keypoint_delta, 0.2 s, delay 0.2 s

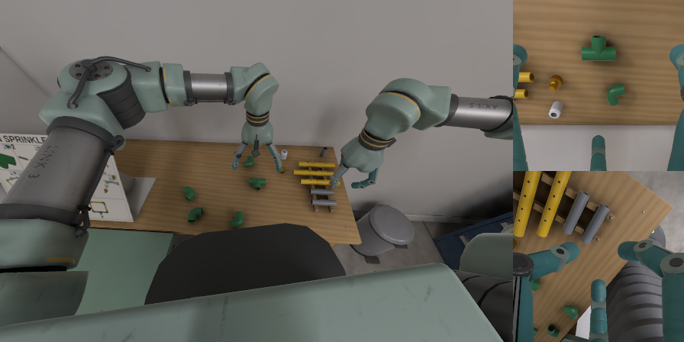R 258 417 284, 0 100 0, -6 0 -100, 46, tips 0 -31 146, 27 15 146, -27 16 147. L 3 429 381, 0 100 0, -89 0 -45, 142, tips 0 82 147, 71 -41 147, -71 -41 147. Base. Head -7 53. Camera 597, 0 80 60, 100 0 0

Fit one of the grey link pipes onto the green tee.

R499505500489499488509500513t500507499i492496498m508495498 L500571501520499509479499489t500485500i487508501m513508500 B500500500 E500500
